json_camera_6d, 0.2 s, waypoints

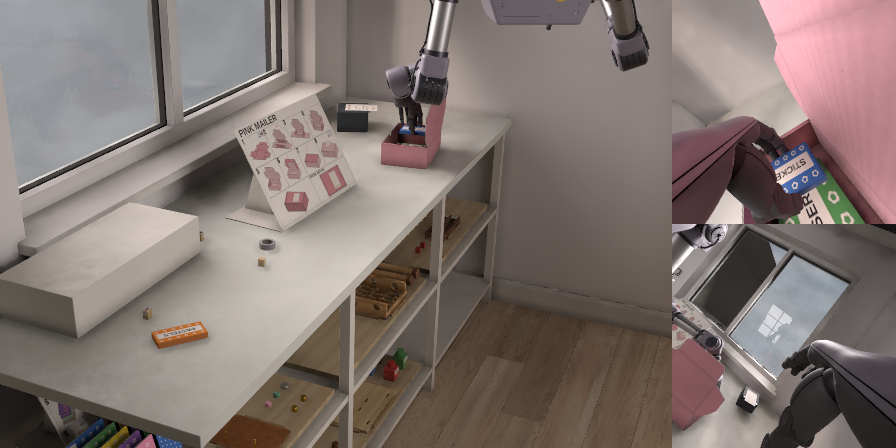R 659 -688 2984, -58 71 40, -81 -57 -14, 96, tips 15 -12 123, 26 106 124, 5 107 126, -16 107 121, -40 102 103. L 264 -319 3019, 11 92 37, -30 38 -87, 52, tips 15 -17 125, 24 -83 125, 5 -84 125, -14 -85 122, -35 -79 109. Base. Camera 1793, 1 -91 -41
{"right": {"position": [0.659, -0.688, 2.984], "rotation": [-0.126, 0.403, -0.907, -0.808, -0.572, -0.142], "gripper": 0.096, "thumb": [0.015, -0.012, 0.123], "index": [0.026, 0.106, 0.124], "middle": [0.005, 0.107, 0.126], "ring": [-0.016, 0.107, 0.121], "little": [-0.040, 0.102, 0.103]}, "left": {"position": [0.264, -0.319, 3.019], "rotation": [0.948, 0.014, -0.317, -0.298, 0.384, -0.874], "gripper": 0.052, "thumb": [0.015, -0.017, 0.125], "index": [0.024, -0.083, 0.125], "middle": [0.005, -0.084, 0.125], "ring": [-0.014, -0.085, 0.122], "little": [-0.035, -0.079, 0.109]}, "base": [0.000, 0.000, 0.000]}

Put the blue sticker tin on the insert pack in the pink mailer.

{"right": {"position": [0.659, -0.688, 2.985], "rotation": [-0.126, 0.403, -0.906, -0.808, -0.572, -0.143], "gripper": 0.096, "thumb": [0.015, -0.012, 0.123], "index": [0.025, 0.106, 0.125], "middle": [0.005, 0.107, 0.126], "ring": [-0.016, 0.106, 0.121], "little": [-0.040, 0.102, 0.104]}, "left": {"position": [0.263, -0.292, 3.030], "rotation": [0.948, 0.015, -0.317, -0.298, 0.385, -0.873], "gripper": 0.037, "thumb": [0.018, -0.049, 0.115], "index": [0.022, -0.063, 0.122], "middle": [0.005, -0.074, 0.124], "ring": [-0.014, -0.079, 0.122], "little": [-0.035, -0.079, 0.109]}, "base": [0.000, 0.000, 0.000]}
